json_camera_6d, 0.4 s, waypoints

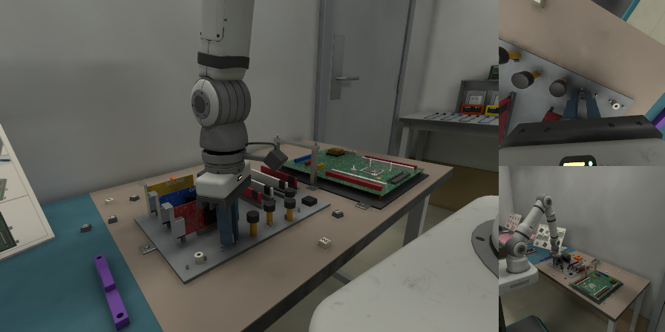R -35 118 443, 3 95 31, -35 30 -89, 15. Base. Camera 268, -3 -95 -32
{"arm": {"position": [-0.035, 0.118, 0.443], "rotation": [0.936, 0.081, -0.342, -0.350, 0.303, -0.886], "gripper": 0.015}, "base": [0.000, 0.000, 0.000]}

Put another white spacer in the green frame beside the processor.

{"arm": {"position": [-0.035, 0.111, 0.440], "rotation": [0.936, 0.085, -0.341, -0.350, 0.310, -0.884], "gripper": 0.009}, "base": [0.001, 0.000, 0.000]}
